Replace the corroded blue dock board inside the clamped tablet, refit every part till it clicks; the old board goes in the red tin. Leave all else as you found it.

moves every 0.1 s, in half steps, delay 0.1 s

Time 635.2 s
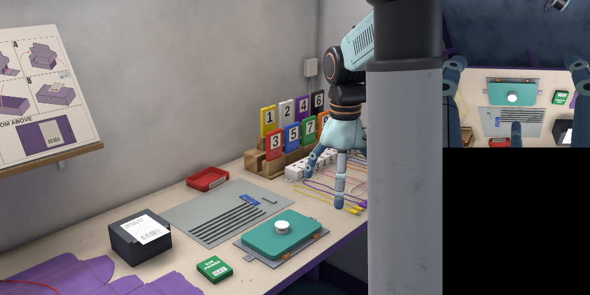C522 R559600442500600500403500477142t500418647i571541647m429541647e572505363

hold
B502498502
B509494509
B518489518
B526484526
B534479534
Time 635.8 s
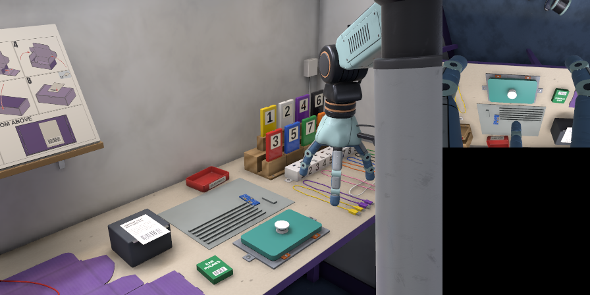C522 R556600447500600501404500473142t500418647i571541647m429541647e573505367

B542475541
B548472547
B551470551
B555468555
B556467556
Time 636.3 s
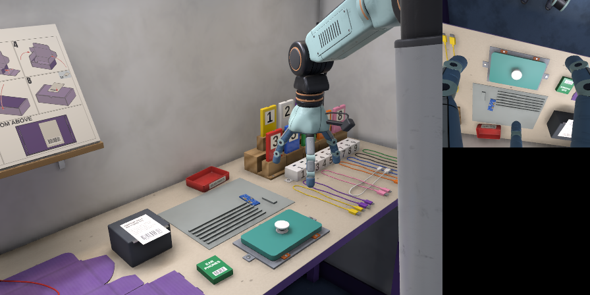C522 R544600469500600500410500457142t500418647i571541647m429541647e574505391

B556467555
B555468554
B552470552
B548472548
B542475542
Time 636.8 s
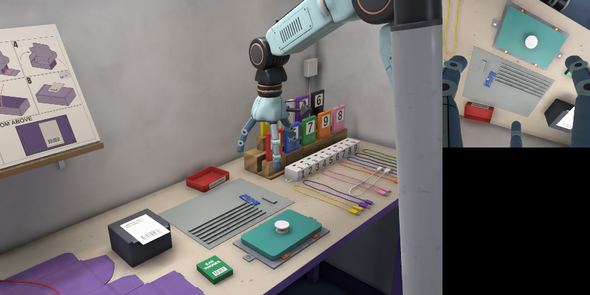C522 R525600493500600500420500440142t500418647i571541647m429541647e570505423

B535478535
B527483528
B519488519
B510493511
hold
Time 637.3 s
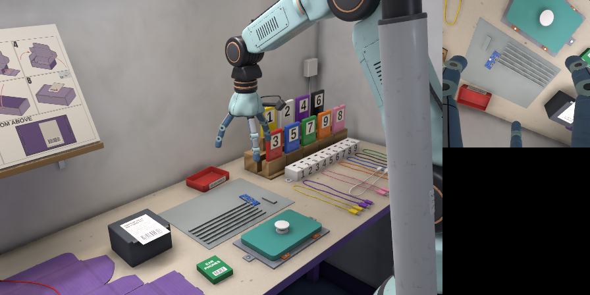C522 R512600504500600500427500431142t500418647i571541647m429541647e564505441

hold
hold
hold
hold
hold
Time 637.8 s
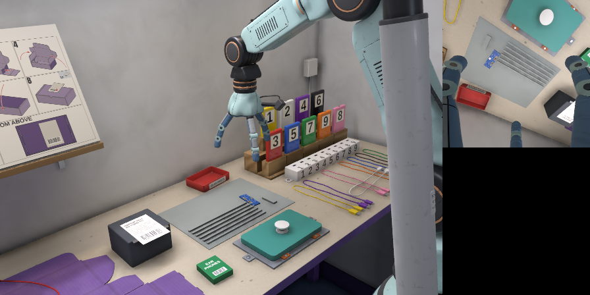C522 R512600503500600500427500431142t500418647i571541647m429541647e564505442

hold
hold
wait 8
R504504496500496500500t500511500i491495500m509495500
R508508490500490500500t500512500i490494500m510494500
R511512484500486500500t500511500i490495500m510495500
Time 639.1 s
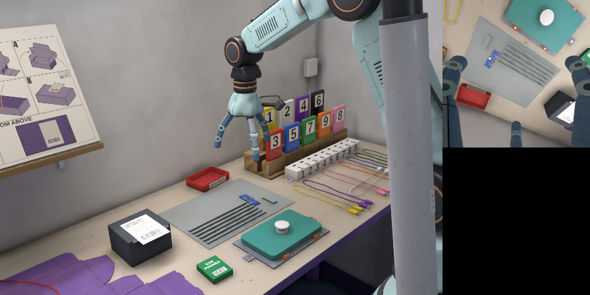C522 R512600503500600500428500430142t500420647i569540647m431540647e564505441

R513514480500484500500t500507499i491495499m509495499
R515516479500482500500t500506500i491495500m509495500
R517518477500480500500t500505500i491494500m509494500
R519522475500478500500t500506500i490494500m510494500
R521524473500476500500t500507500i490494500m510494500
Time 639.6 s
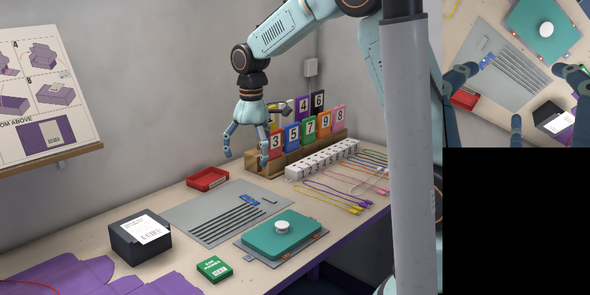C522 R516605498499600500440500420109t500435647i553531647m447531647e566503439

R521524471500474500500t500508500i490494500m510494500
R521526471500474500500t500508500i490494499m510494499
R521528473500476500500t500508500i490494495m510494495
R521530471500476498500t500508500i490494491m510494491
R519530471500476498500t500508500i489494487m511494487
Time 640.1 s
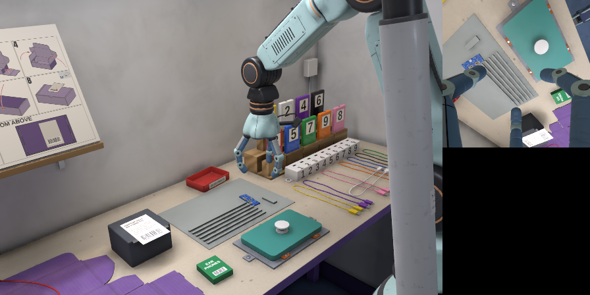C522 R522612491499600500460500408079t500446647i538522646m462522646e569501435

R519532473500476500500t500511495i496498494m504498494
R519532475500478500500t500512492i496498494m504498494
R517532477500480500500t500512489
R515532477500480500500t500510492i499499499m501499499
R515532479500482500500t500508499i494497497m506497497
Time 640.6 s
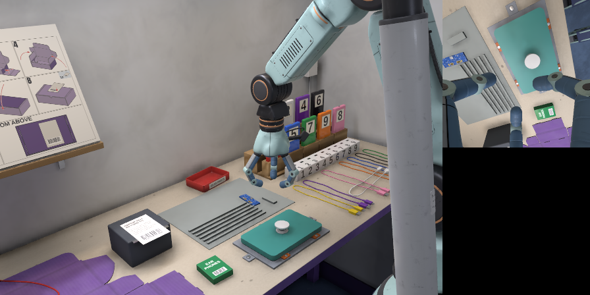C522 R527621484500600501481500402052t500463639i528516634m472516634e570500434

R513530482500484500500t500497503i500500499m500500499
R511530484500486500500t500499499
R512532486500488500500t500501496i499500500m501500500
R510530488500490500500t500507496i493496497m507496497
R508528490500492500500t500501497i501500500m499500500
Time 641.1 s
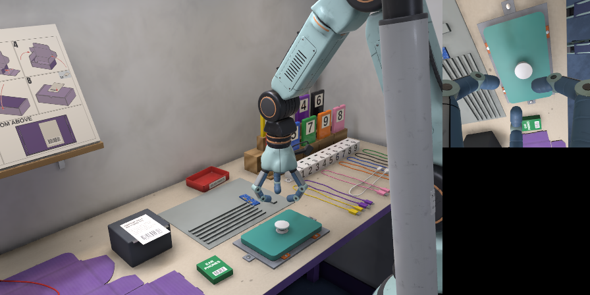C522 R531629479500600501496501400047t500467636i527515632m473515632e569501435

R506528492500492500500i503501501m497501501
R504526494
R504524496500496500500
R504522496
R502520496500498500500
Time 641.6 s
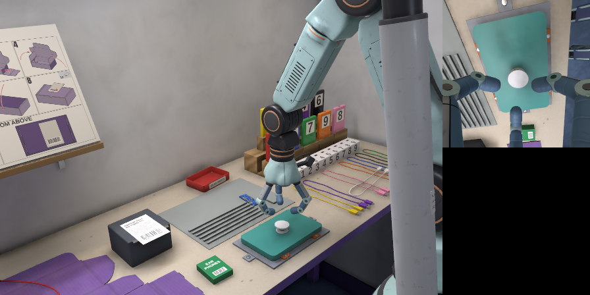C522 R533637477500600501502501400047t500468633i527515632m473515632e566503439

R500518498500498500500
R500514500
R500512500
R500510500
hold
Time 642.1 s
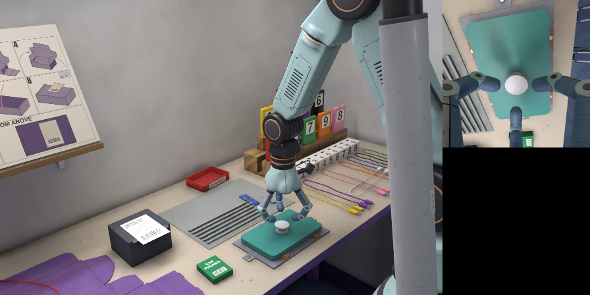C522 R533641476500600501504501400047t500468633i527515633m473515633e563505441

hold
hold
R500518498
R498534498
R498536498
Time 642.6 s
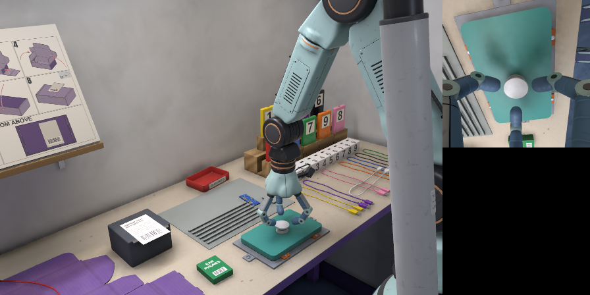C522 R533644476500600501504501400047t500468633i527515633m473515633e562506443

R498530498
R500522498
R500514500
R500508500
hold
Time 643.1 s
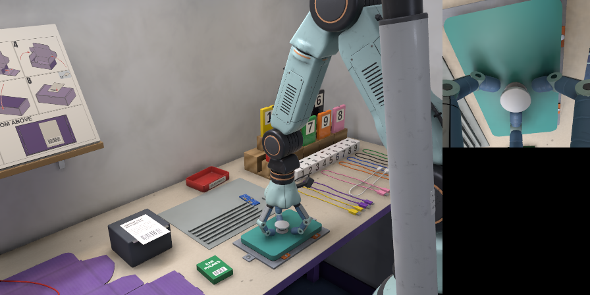C522 R533651476500600501504501400047t500468633i527515632m473515632e558510447

hold
Rt500511500i490495500m510495500
hold
Rt500511500i490494500m510494500
Rt500510500i490494500m510494500
Rt500503497i494496496m506496496
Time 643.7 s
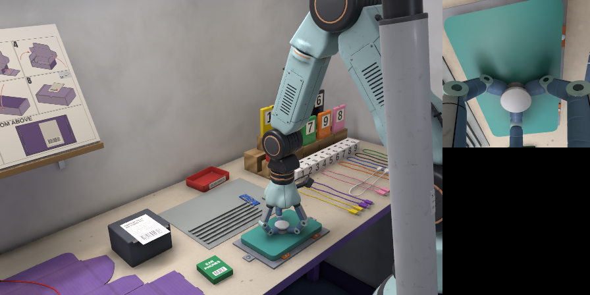C522 R532651476500600501504501400026t500478633i518511632m482510632e558510447

Rt500509493i486492489m513493489
Rt500514488i480488482m519489482
Ri481489484m519490484
R500498500
R500494500t500514491
R500488500
R500482500
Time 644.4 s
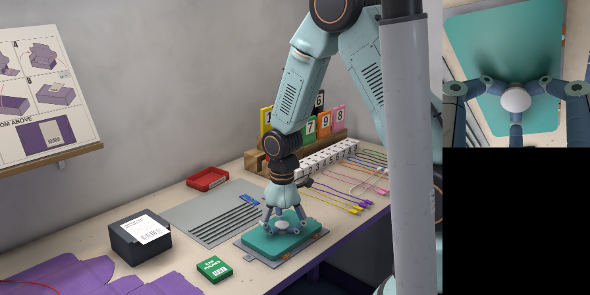C522 R532651476500600501504501400026t500479632i518510632m482510632e558510447

R500480500
R500484500
R500484502
R500482500
R500482500
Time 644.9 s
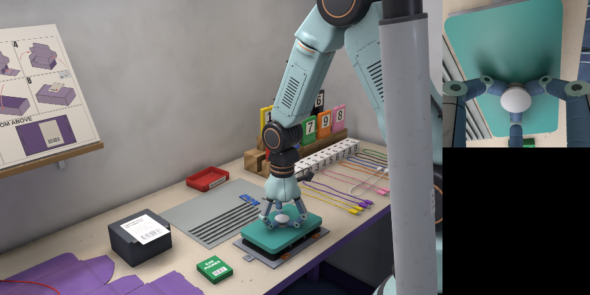C522 R533646476500600501504501400026t500479632i518510632m482510632e560507444

R500478500
R500482500498500498500
hold
hold
hold
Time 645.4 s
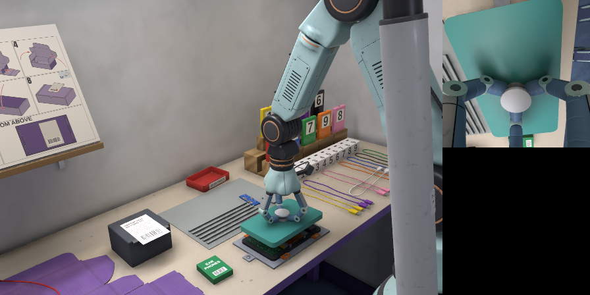C522 R533642476501600500504500400026t500479632i518510632m482510632e563505442

R494492504t500512492i483490486m517491487
R484482511500502500500t500511493i484491488m515492489
R467482519500510500500t500510494i485492489
R451484530500520500500t500509494i486492490m514493490
R435490538500536500500i487492490m513494490
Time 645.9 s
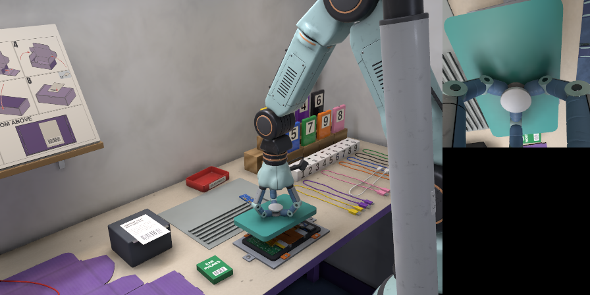C522 R527639479501600500498500400026t500479632i518510632m482510632e562505442

R423494545500552500500m513494491
R420498549500566498500t500508495i487493491
R422500547500572498500m512494492
R429500542500572498500i488493491
R431500542500574498500
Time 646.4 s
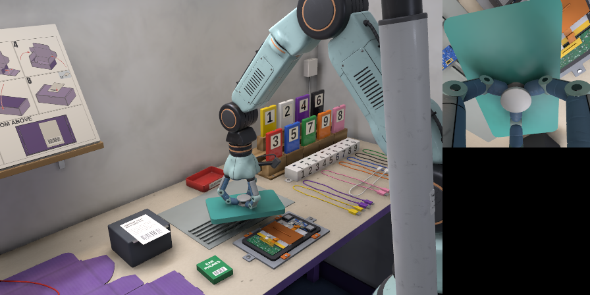C522 R507637491502600498446500416026t500478632i518510632m482510632e552513449

R431500542502574498500
R429502542502574498500m511495492
R427510542502572498500
R423518545502570498500
R433530540502552500500
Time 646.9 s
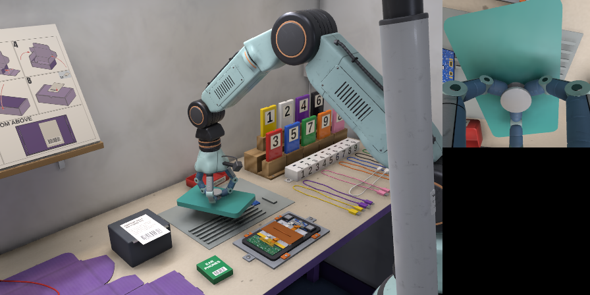C522 R487639502504600497405503470026t500478632i518510632m482510632e541526456

R445542532502538500500
R465546521500524500500
R484544511500512500500
R496534504
R500522500
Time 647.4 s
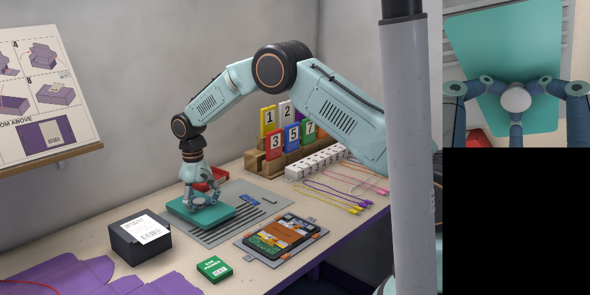C522 R477650508504600496400504496026t500478632i518510632m482510632e531541463

R500510500
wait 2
Rt500504498i494496496m506497497
Rt500500501i499500500m501500500
Rt500498500i502501500m498501500
Rt500495500i504502500m496502500
Rt500490500i509505500m491505500
Rt500489501i510506501m490506501
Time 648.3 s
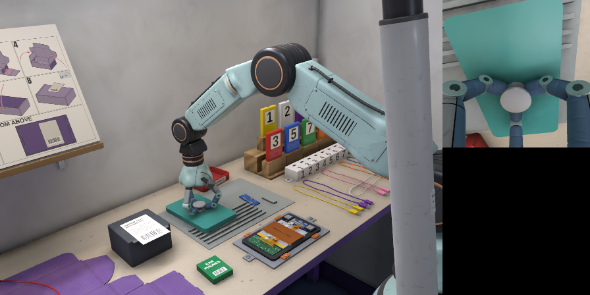C522 R477651508504600496400504496028t500477632i519511632m482510631e531543463

Rt500491501i509506501m490506501
Rt500494501i507505501m492505501
R500500500i505504501m494504501
R500496500t500502501i498499500m502499500
R500490500t500507499i491495498m509495498
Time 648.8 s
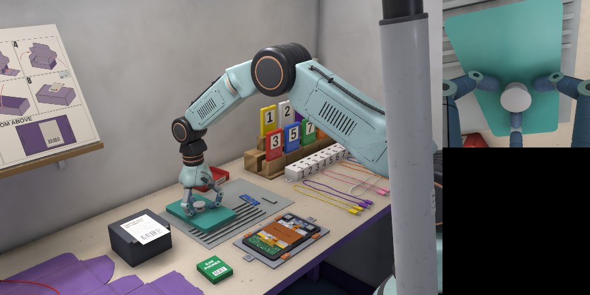C522 R477651508504600497400504496052t500465633i529517632m470517632e531543463

R500484500t500511497i486491495m514492495
R500476500t500509497i488493495m512493495
R500472500t500497501i504502502m496502502
R506470496i508505504m492504504
R518472487500498500500t500494502i509505504m491505504
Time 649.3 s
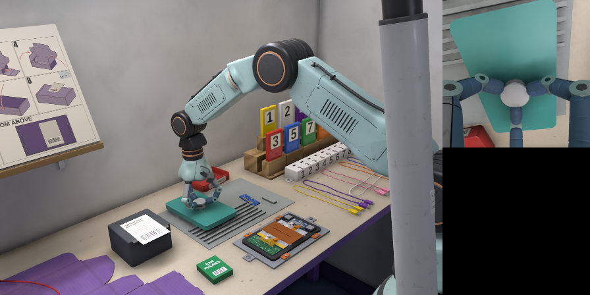C522 R477646508504600497400504496034t500473632i521512630m479512630e532540462

R537474475500490502500t500498500i504502501m496503501
R555482464500478502500m500501500
R568488454500460502500i499499499
R578494447498442502500t500501500m501499500
R580498445498434502500i499500500
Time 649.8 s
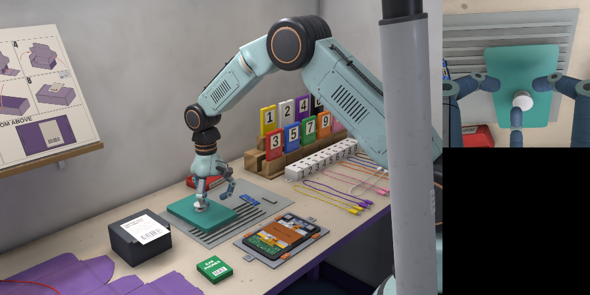C522 R488641501502600498402502479048t500468633i528516633m473516633e540527457

R576500447498428502500
R570500452500426500500
R568500454500424500500
R568500454498426502500
R570500454498426502500
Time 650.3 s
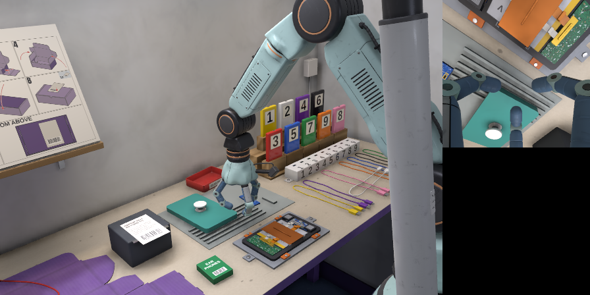C522 R509641487502600499437500422046t500469633i527516633m473515633e551514449

R572502452500428500500
R576508449500430500500
R574516449500440500500
R565526456500456500500
R549534468500472500500
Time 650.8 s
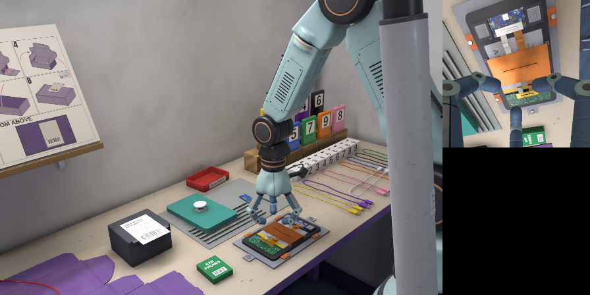C522 R529642474500600500497500400046t500469633i527516633m473515633e561506442

R529540481500484500500
R514536490500492500500
R504528496
R500518500
hold
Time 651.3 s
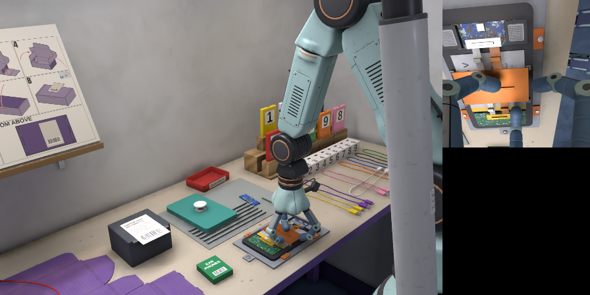C522 R537652469500600500513500401046t500469633i527516633m473515633e559508445

hold
hold
Rt500503501i496497500m505498500
hold
Ri496497500m505497500
Rt500505501i496498500m504497500
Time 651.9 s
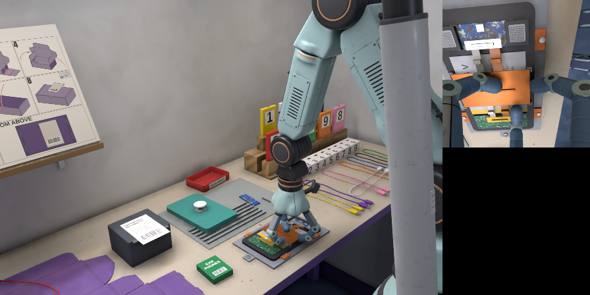C522 R537652469500600501513501401040t500471632i524514633m477514633e558509446

Ri496498500m500499500
hold
Rt500499500i498499499m502499499
R500504498t500501499i495497497m505497497
Rm507497497
Rt500502499m506497497
R500500500
R500496500
R500492500
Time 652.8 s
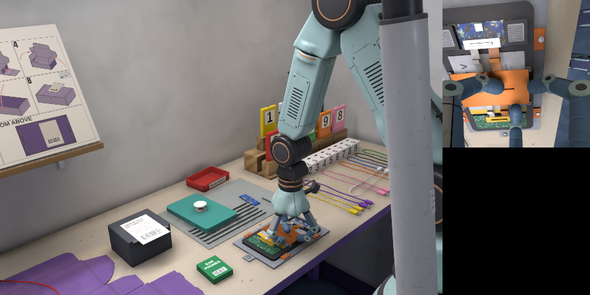C522 R537652469500600500513500401035t500474631i522512633m478512633e558509446

R500488500t500503499i494498497
R500484500
R500486500
R500486500t500502500
R500486500
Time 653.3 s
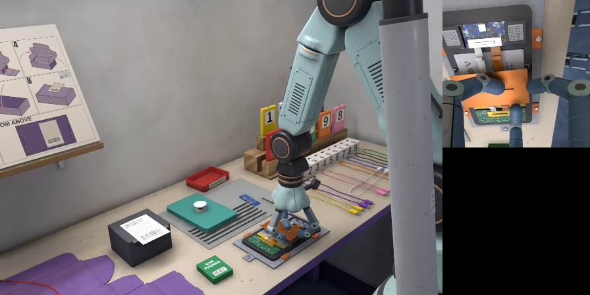C522 R537649469500600500513500401034t500475631i521511632m478512633e560507444

R500488500
Rm506497497
hold
Rt500502499
hold
R496496504
R492490512i495499498
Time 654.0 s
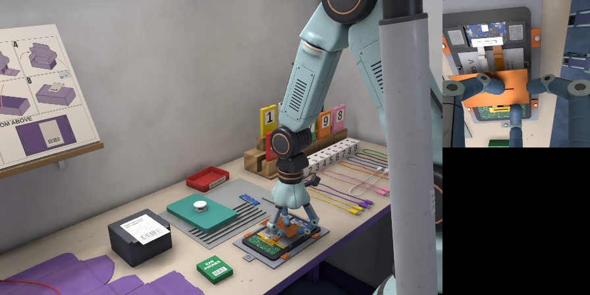C522 R537647469500600500512500401034t500475632i521511632m478512633e562506442

R483488525
R473490541i495500498
R462492557500502500500
R454496570500504500500
R449500578
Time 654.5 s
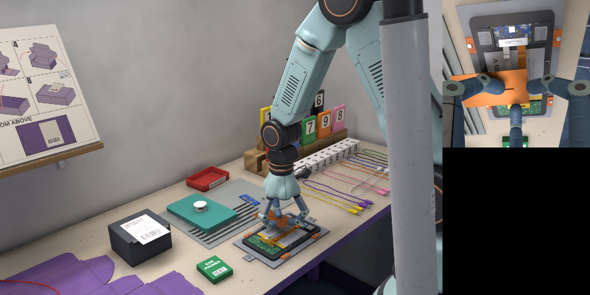C522 R531644478500600500512500401034t500475632i521511632m478513633e560507444

R447504580502502500500
R449510576502504500500i496500499
R454520566
R470530545
R485540525i495499498m506496497
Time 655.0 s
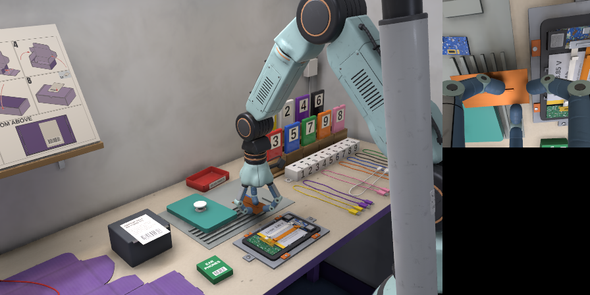C522 R517647498501600500509500400034t500475632i521512633m478513633e552517455

R496538508
R500528500i496500498
R500516498
R500506498500500502500
hold
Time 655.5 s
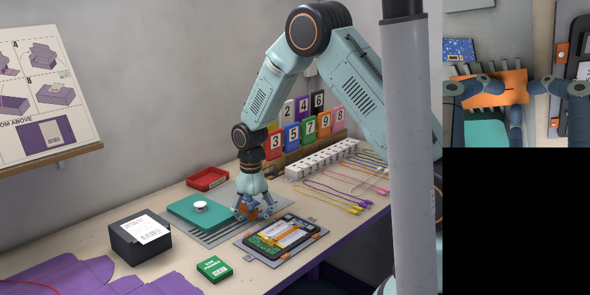C522 R515654501500600500509500400033t500475631i520512633m478512632e548523460

hold
Ri497499499m504497499
Rt500501500i499500500m502499500
Rt500499500i501501500m499501500
Rt500496500i503502500m497502500
Rt500494500i505503500m495503500
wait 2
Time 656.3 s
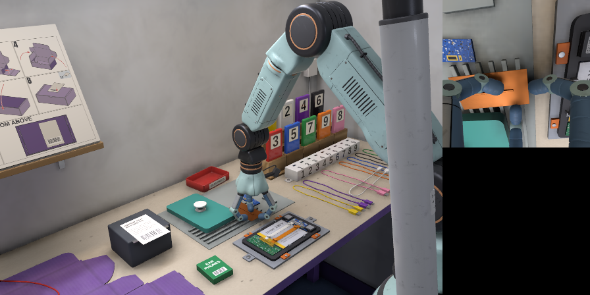C522 R515655501499600500509500400038t500472630i523514632m477512631e548523460

R500502500t500496502m495504502
Rm495503502
R500500500t500497502
R500496500t500497502m495503502
R500492500m496503502
R500488500m498501501
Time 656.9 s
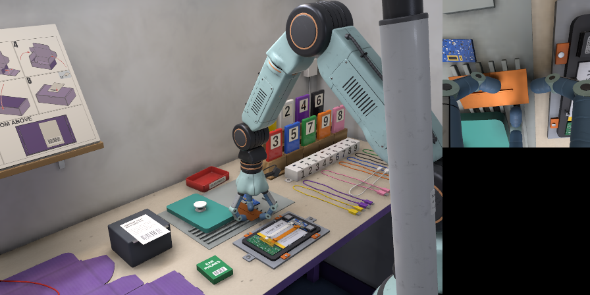C522 R515654501499600500509500400046t500468631i525515632m472515632e549523460

R500482500t500501500i502501500m502499500
R500482500
R500488500
hold
hold
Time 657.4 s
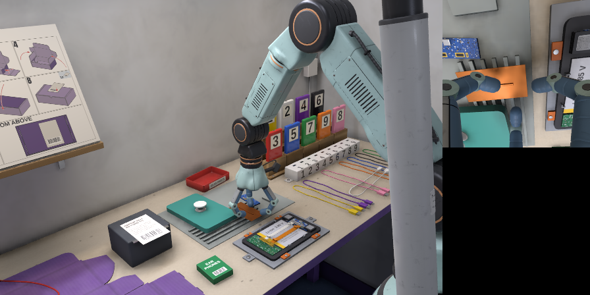C522 R515650501499600500509500400047t500468632i527516632m472516633e550521458

Rt500501501
R500498498t500505501i495497500m506497500
R502490492500502500500t500500501i499499500m502499499
R503482484500504498500t500504498i493496497m508496496
R505484464502516498500t500506500i496497500m505498500
R508488446502530498500t500506500m503498501
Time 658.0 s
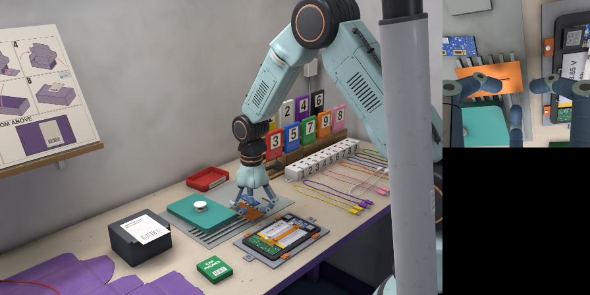C522 R515648498500600501506501400038t500472632i523513631m478513631e551519457

R510494434504548498500t500504501i497498502m502499502
R512496428504564498500t500503500i497498501m502499501
R510500428506570496500t500501499i497498499m504498499
R510502430506572496500t500506496i490494494m511494494
R510506430506566498500t500501499i496498498m503498498
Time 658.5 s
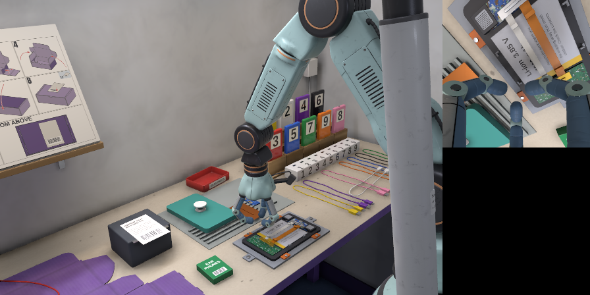C522 R518647480504600504455506411027t500478632i518510632m482511632e552512447

R510510434506554500500t500506498i492496496m507496496
R508518448502536500500t500498502i505503503m495503503
R507522464500520500500
R503522482t500497502
R502518494
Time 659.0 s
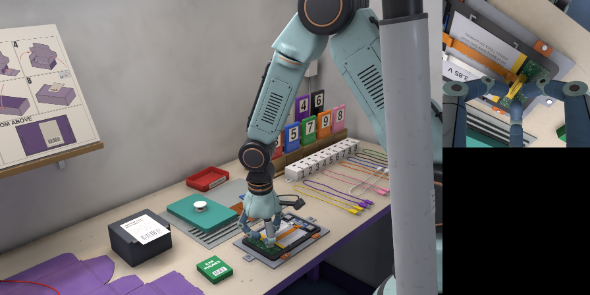C522 R521651466506600506426509433023t500480632i517510632m484510632e551511442

R500512500
hold
hold
Rt500504501i496498500m504498500
hold
Rt500504501i496498500m504498500
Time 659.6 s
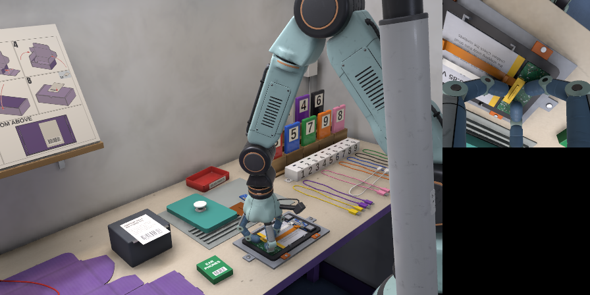C522 R521653466506600506426509433024t500480631i518510632m483510632e549512443

Rt500503501i496498500m504497500
Rt500503501i496498500
Rt500498501i500499500m500499500
Rt500500499i498499498m502499498
Rt500501498i497498497m503498497
